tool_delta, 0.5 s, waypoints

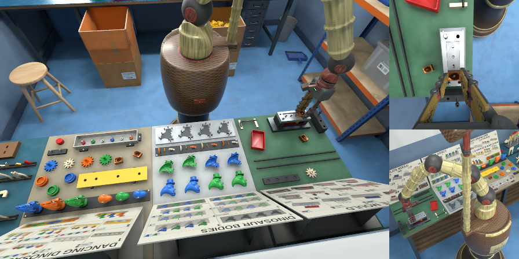R 538 705 593, 0 100 0, -14 0 99, 33. Base. Camera 800, 2 83 56, 100 -2 0

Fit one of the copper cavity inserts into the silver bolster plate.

R500499496501499500515 B500500500
